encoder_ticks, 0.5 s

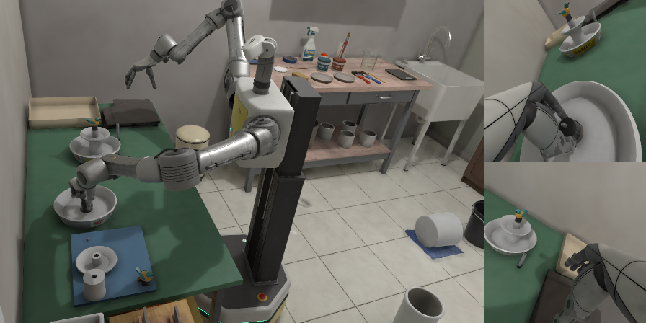R joints 7 135 -27 134 76 -20 59, 489 -464 234, 0 0 -100, 100 0 0, 104, tips 9 -10 133, 25 112 135, 7 113 135, -11 113 131. L joints 82 58 -96 98 99 -28 -10, 688 172 40, 0 -1 -100, -50 87 0, 17, tips 14 -26 134, 17 -70 135, 7 -48 68, -11 -46 60. Torso joints 657. Base. Camera 522 1380 1008, -26 -81 -53, -97 21 15
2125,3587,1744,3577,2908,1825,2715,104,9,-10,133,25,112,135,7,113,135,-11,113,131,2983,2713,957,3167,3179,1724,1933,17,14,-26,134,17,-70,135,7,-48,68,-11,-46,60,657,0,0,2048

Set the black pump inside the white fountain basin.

2125,3587,1744,3577,2908,1825,2715,104,9,-10,133,25,112,135,7,113,135,-11,113,131,2987,2716,960,3170,3182,1718,1933,21,14,-24,134,17,-72,135,7,-48,68,-11,-46,61,657,0,0,2048
